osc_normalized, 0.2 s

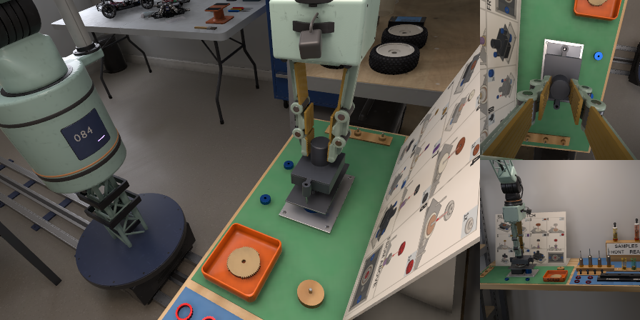R 854 38 132, 0 0 -100, -100 0 0, 34. Camera 998 -371 475, -48 60 -65, 84 51 -15

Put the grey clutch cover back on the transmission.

[-0.001, 0.002, -0.075, 0.000, 0.000, 0.000, 1.00]
